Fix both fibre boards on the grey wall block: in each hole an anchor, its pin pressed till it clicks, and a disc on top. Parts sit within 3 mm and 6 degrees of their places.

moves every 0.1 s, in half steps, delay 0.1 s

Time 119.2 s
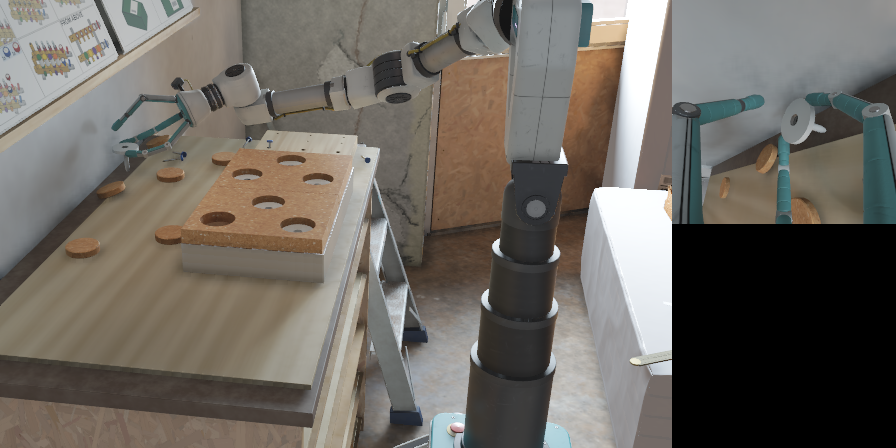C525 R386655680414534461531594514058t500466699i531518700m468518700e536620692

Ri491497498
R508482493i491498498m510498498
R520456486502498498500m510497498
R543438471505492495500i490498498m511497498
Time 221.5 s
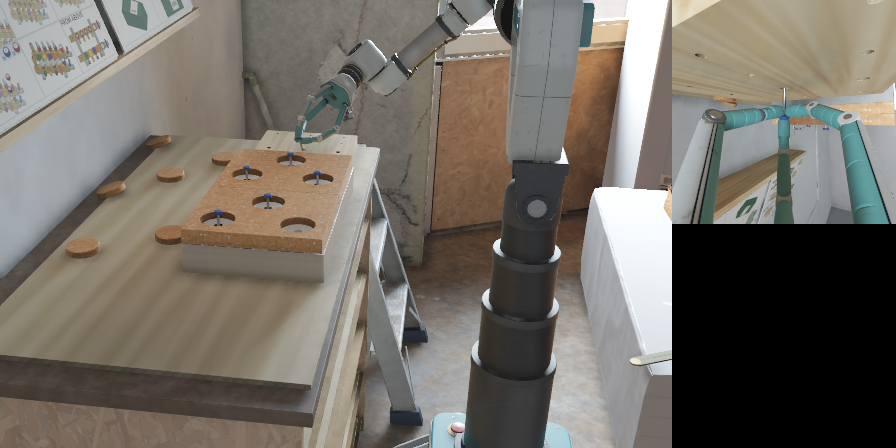C525 R483655690449543426558453433004t500493699i506504699m491505700e595574728

Rt500499500i501500500m499500500
Rt500499500i501501500m499501500
Rt500498500i502501500m498501500
Rt500498500
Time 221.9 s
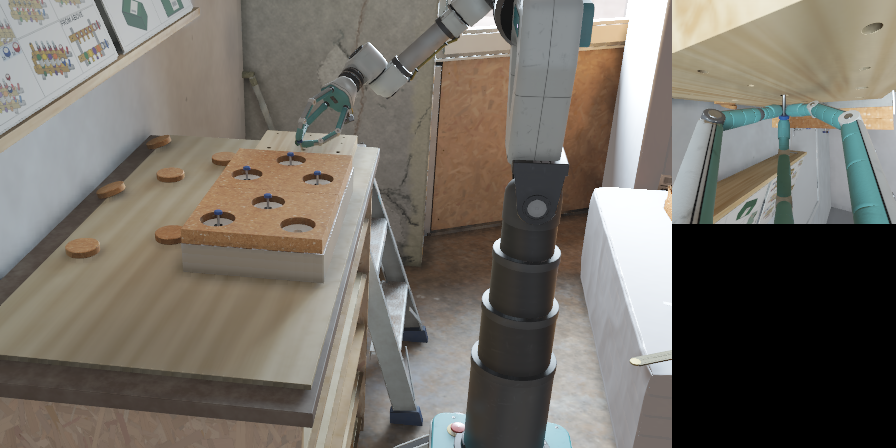C525 R483657691448543426558453433007t500491699i508505700m490506700e595574728

Rt500494500i505503500m496502500
Rt500490500i509505500m493504500
hold
Rt500495500
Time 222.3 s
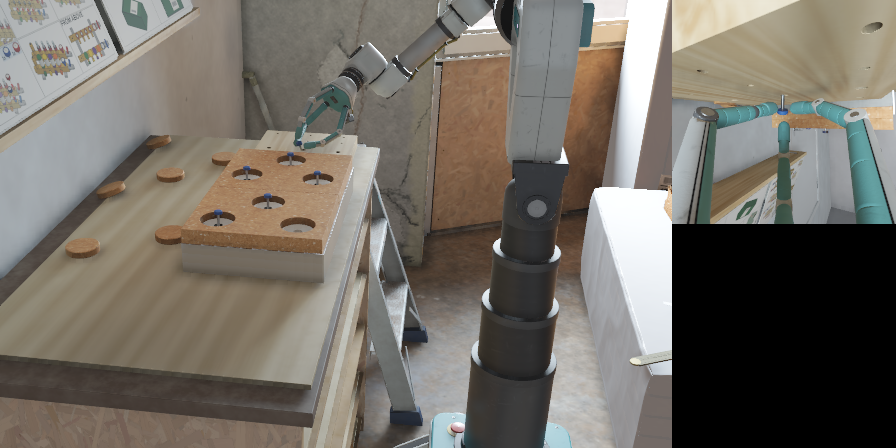C525 R483657691448543426558453433019t500485699i513508700m486508700e595574728

hold
hold
hold
hold
R501486496513496499500
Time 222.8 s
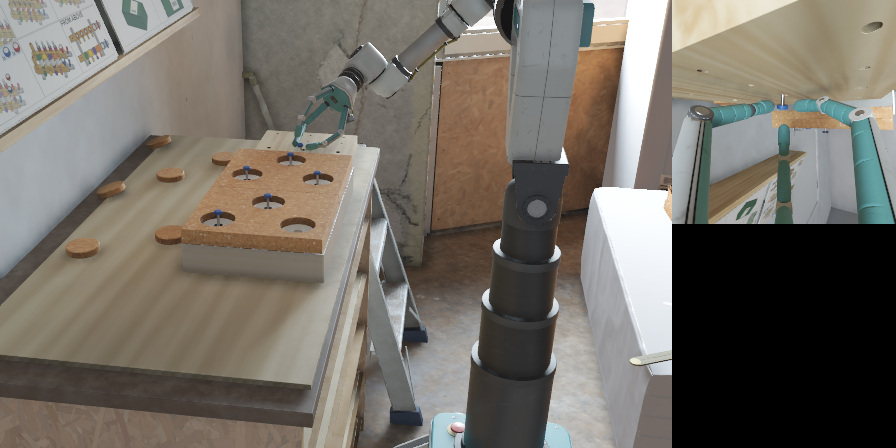C525 R483657691448543426558453433029t500480699i518511700m482510700e595574728

R499478494525492497500
R498472491544486497500
R498478491557480494500
R496482491565476492500
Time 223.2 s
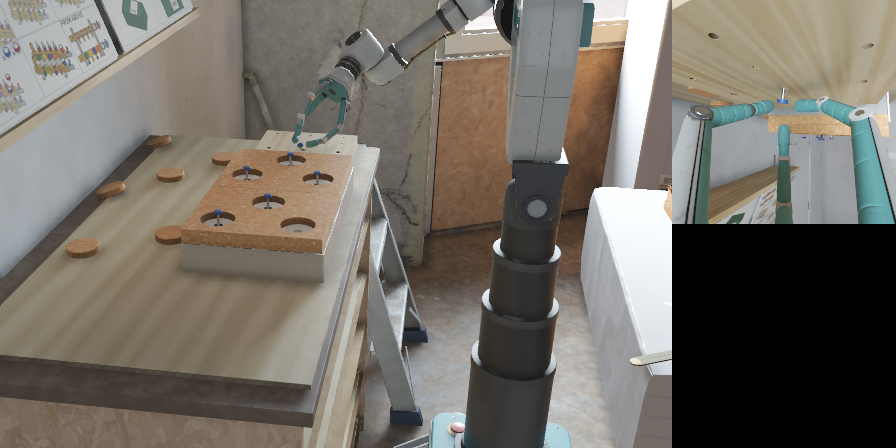C525 R483655690453556432561465429029t500480699i518511700m482510700e597573728

R492486490568472490500
R492488490566468488500
R492490490565466486500
R494492490564464481500
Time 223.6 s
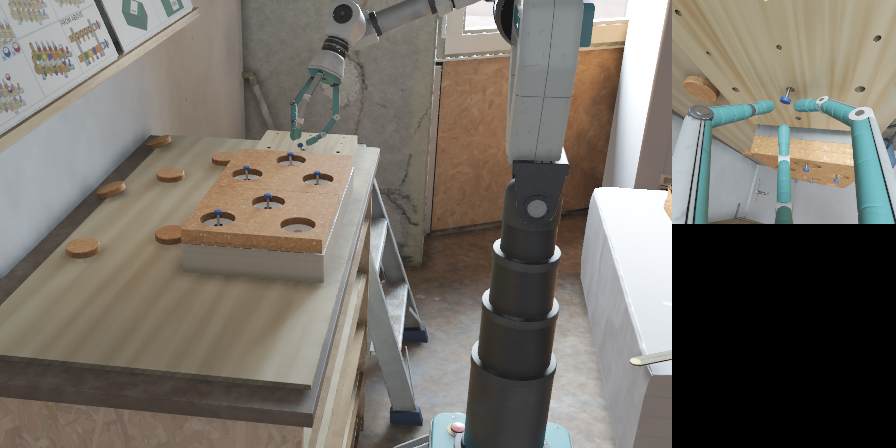C525 R483655690468582453572489431029t500480699i518511700m482510700e594571728

R494494490562464479500e409486496
R492494490559462476500e395478491
R492494490555462473500e393474485
R494492490546468475500e398482480
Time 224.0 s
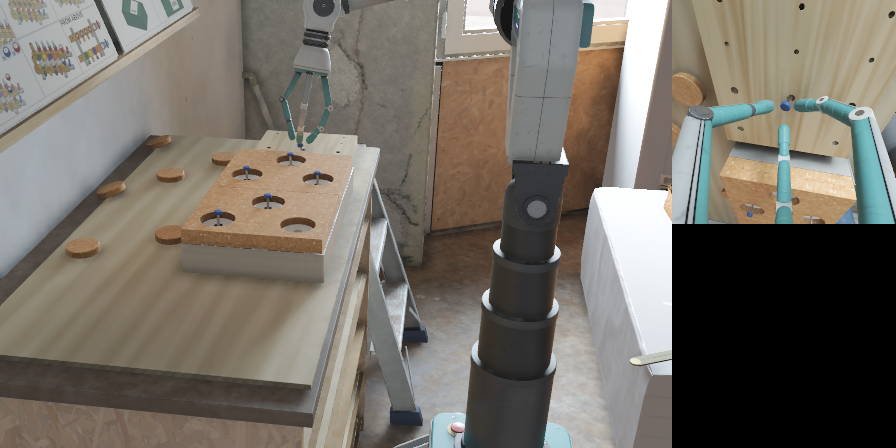C525 R483655690487597480585501447029t500480699i518511700m482510700e579569728

R495494493537474480500e424486483
hold
R501498496510492494500
hold
